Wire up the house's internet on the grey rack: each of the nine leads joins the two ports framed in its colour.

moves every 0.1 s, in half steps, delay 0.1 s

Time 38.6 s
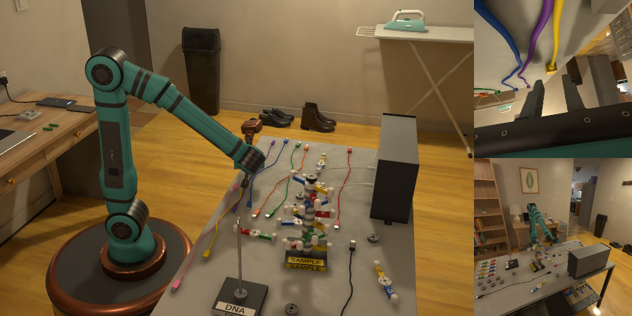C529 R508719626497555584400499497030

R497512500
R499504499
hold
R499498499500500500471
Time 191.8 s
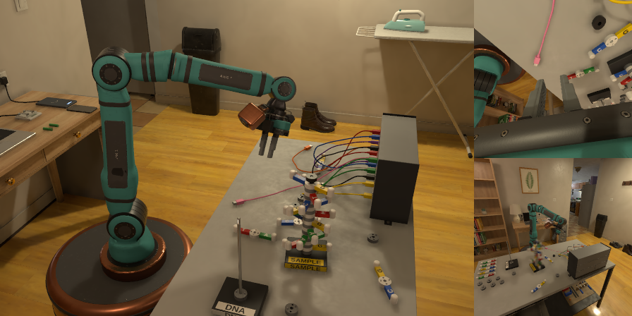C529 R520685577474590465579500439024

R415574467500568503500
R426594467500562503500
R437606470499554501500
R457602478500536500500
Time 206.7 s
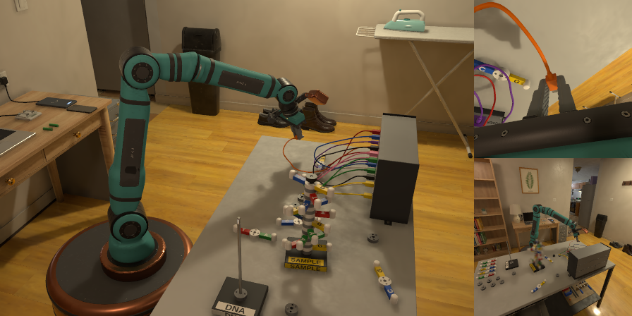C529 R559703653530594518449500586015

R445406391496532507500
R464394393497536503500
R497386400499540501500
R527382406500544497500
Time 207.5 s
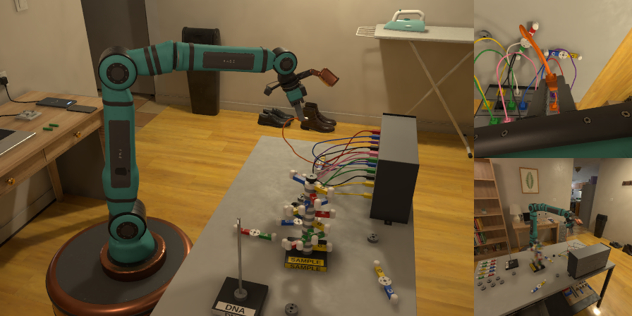C529 R560667620533594502494500600015

R632466433498534493500
R639494437498530493500
R638524441498526490500
R636546446498524490500
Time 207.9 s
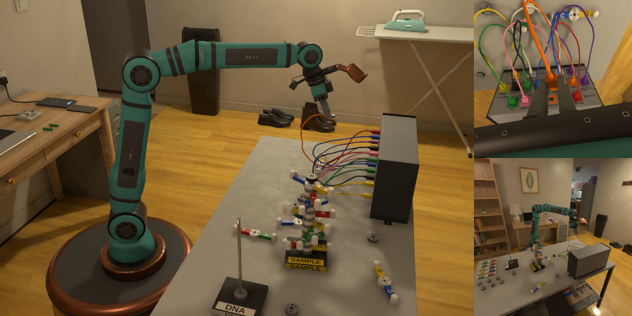C529 R583661608536593495515500599015

R628566449497522492500
R618578456497518492500
R597580466497514492500
R573570473498508493500
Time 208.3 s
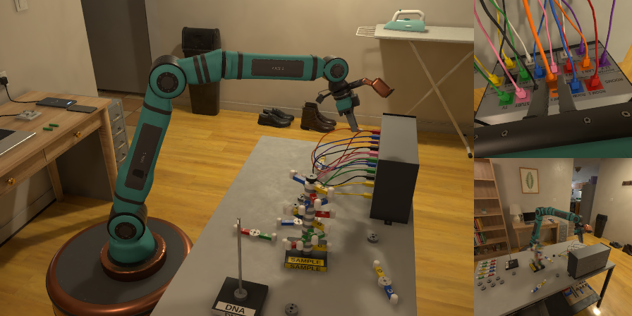C529 R605673600539591488528500596015

R549542481
R532518487500502497500
R517504494
R506498497
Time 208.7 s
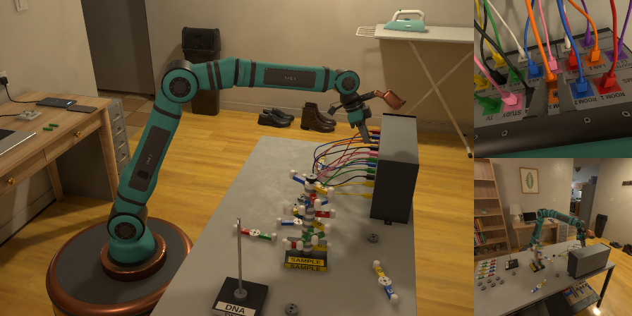C529 R615681597541590487531500595015

hold
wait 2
R501498499
R508498497
R513498496
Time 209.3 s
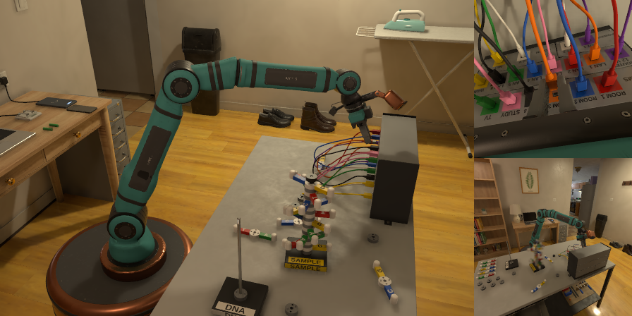C529 R615681597541590487531500595015

R514498494
R511496494
R513496493
R514496494
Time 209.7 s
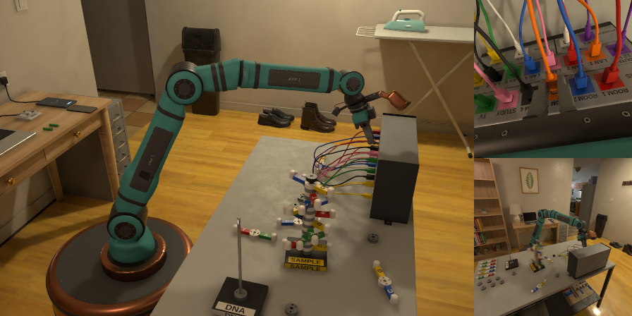C529 R618681596541590487531500595015

R515494493
R518494493
R518494493
R515494493
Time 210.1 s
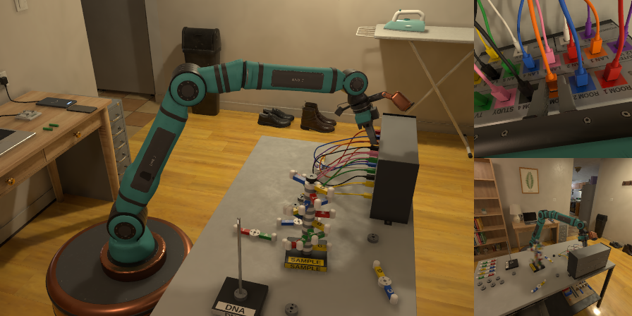C529 R620681595540591487531500595015

hold
R500494497
R492494500
R490494502
R490494502
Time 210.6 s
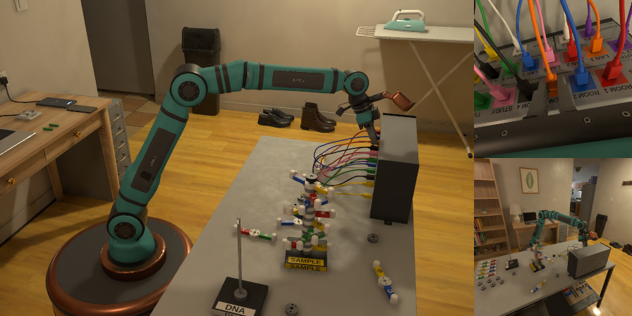C529 R621681595541590487531500595015

hold
hold
R497494497
R504492496
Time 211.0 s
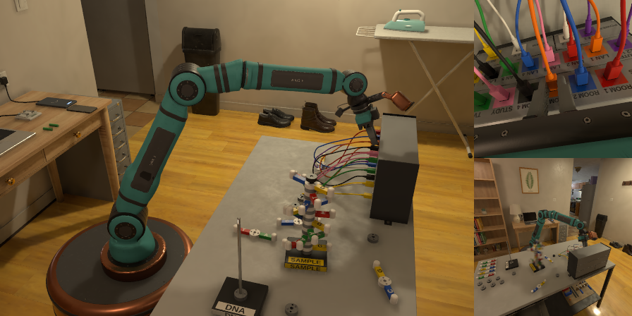C529 R621681595542590487531500595015

R510492493
R515490493
hold
hold
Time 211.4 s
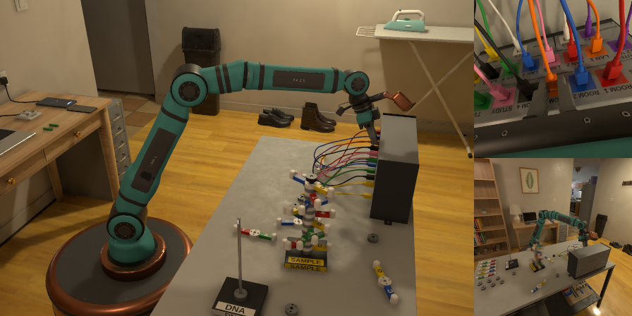C529 R621681595539591487531500595015

hold
R504494499
R496496501
R494496500
hold
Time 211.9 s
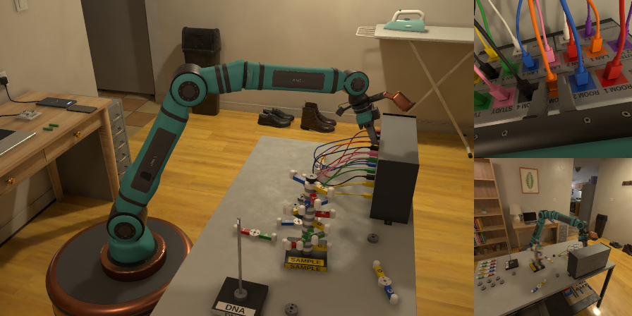C529 R621681595541590487531500595015

hold
hold
R496496499499500499510
R497496500499500499509
hold
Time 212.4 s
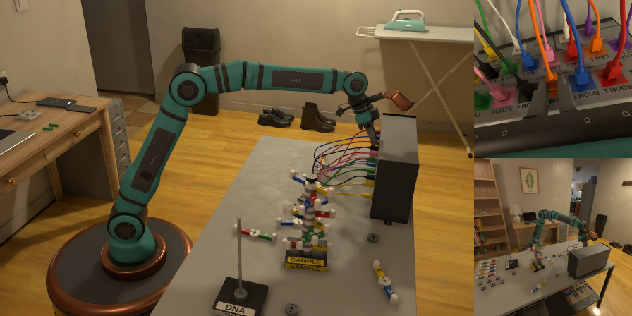C529 R621681595541590487531500595019

hold
R489484497
R472462498
R442434491
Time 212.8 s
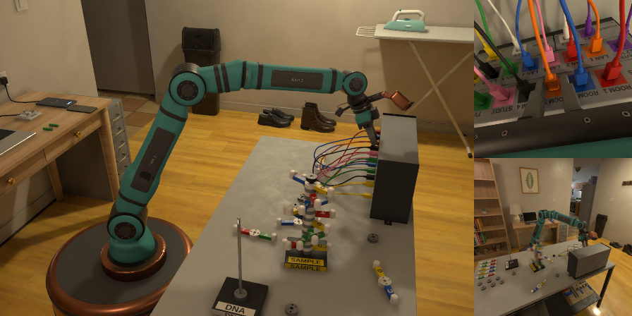C529 R620681595542590486531500595024

R411412480
R384402468
R368404458
R364410454
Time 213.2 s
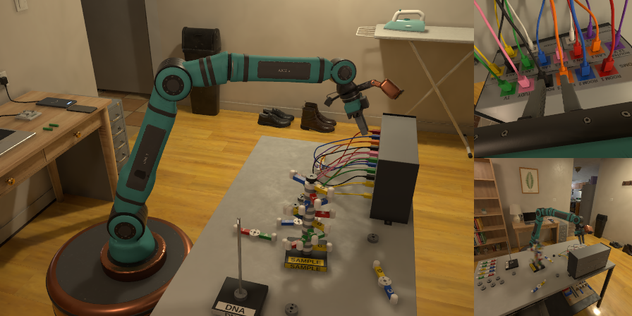C529 R607668593542590486531500595024

R361416454
R361418460
R359420464
R372428476
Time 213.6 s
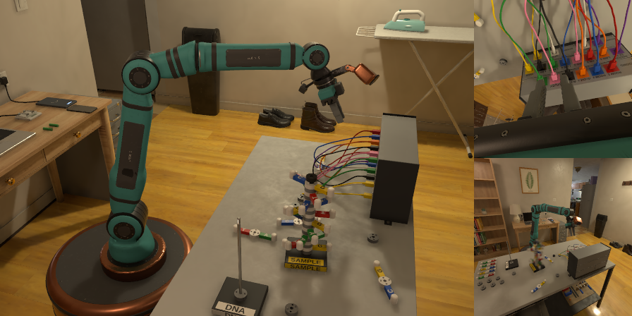C529 R583653585542590486531500595024

R398440490
R434460500
R467480502
hold
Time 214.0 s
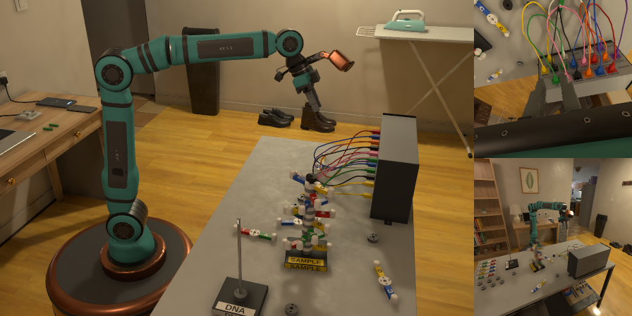C529 R564642582542590486531500595024

hold
hold
hold
hold
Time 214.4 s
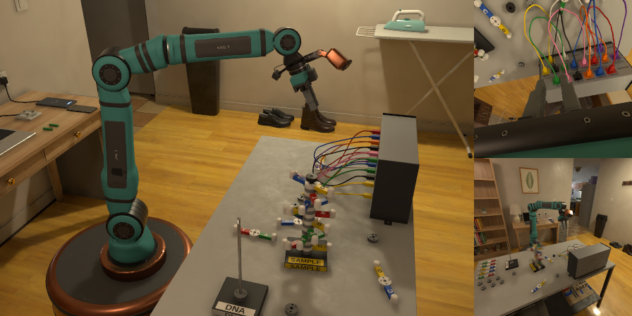C529 R563642582542590486531500595024

hold
hold
hold
hold
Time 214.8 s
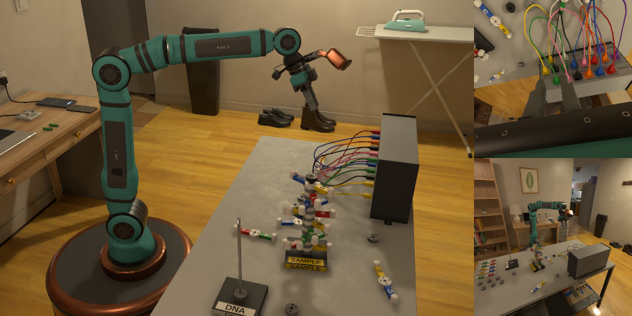C529 R563641582542590486531500595024

hold
hold
hold
hold
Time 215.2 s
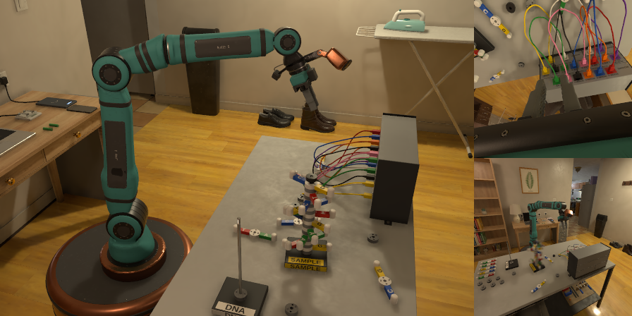C529 R563641582542590486531500595024

done
